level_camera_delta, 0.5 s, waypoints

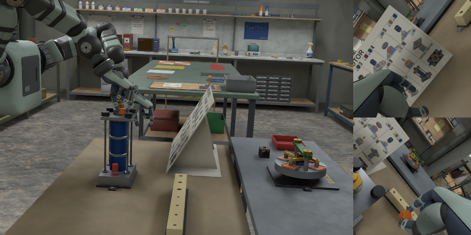R -148 241 1214, 0 100 -1, 100 0 -5, 7, tips 13 25 104, 13 52 105, 6 38 52, -8 36 46. L -109 359 1534, 0 100 0, -100 0 7, 21, tips 13 -16 104, 13 -63 106, 5 -36 62, -9 -34 55. Base. Camera 502, 1 21 98, 100 -4 0

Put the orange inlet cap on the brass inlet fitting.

R477462596500500500493t501512496i502488496m500500500r500500500 L500500501500500500501t500501500i500500500m500500500r500500500 B500500500
